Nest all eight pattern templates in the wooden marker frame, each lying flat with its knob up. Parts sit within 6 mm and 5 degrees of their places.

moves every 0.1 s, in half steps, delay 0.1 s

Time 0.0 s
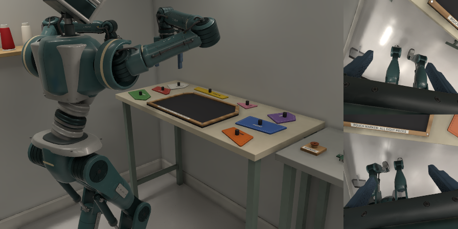C521 R493580601499600500584501445110e527536535 L422594657500600500584500446110e349537671

hold
B503500498
B512499492
B525498484
B538497475
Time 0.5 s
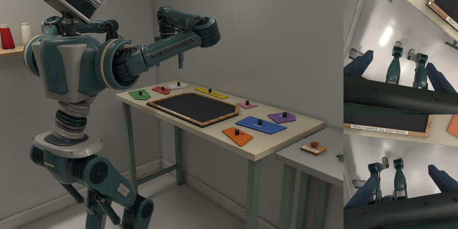C521 R496580602500600500582500443110e529536536 L427593660500600500583500444110e354537675

B548496468
B557495462
B563494459
B567493456
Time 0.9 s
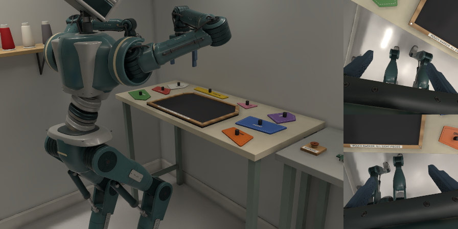C521 R515580609499600500576501435110e541536540 L452594674500600500576500436110e381537697

B568492455
B566493456
B562494459
B556495463
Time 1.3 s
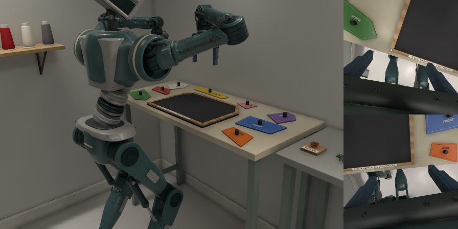C521 R539580615499600500567501426110e555536543 L485594687499600500568500426110e417537719

B547495468
B537496475
B525498483
B512499492
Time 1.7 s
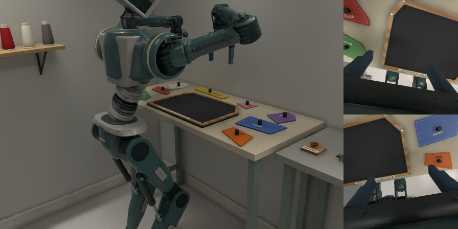C521 R554580617499600500561501421110e565536544 L505594693499600500562501421110e440537730

hold
hold
hold
hold
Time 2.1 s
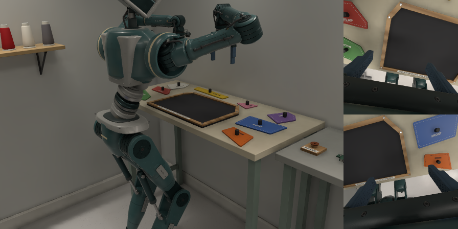C521 R554580617499600500561501421110e565536544 L506594693500600500562500421110e441537730

hold
hold
L509510505500502500465
L521522513500504500500
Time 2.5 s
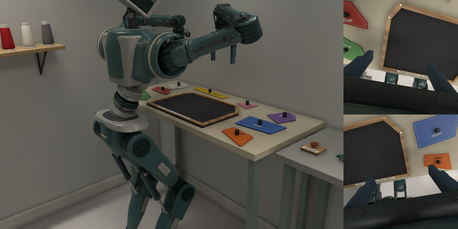C521 R554580617499600500561501421110e565536544 L506594693500600500561500421104e441537730

L541538528500508500500
L562552541500510500500
L581568554500514500500
L595578563500516500500
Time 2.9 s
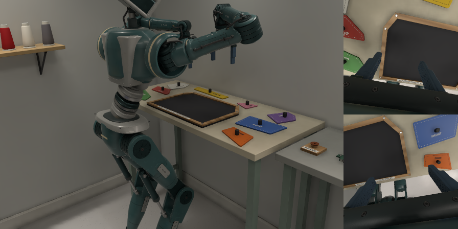C521 R554580617499600500561501421110e565536544 L518604701499600500555500417075e449543729

L602584567501518498500e576548479
L602588567501518498500e581548470
L598586566501516498500
L591582561501516498500
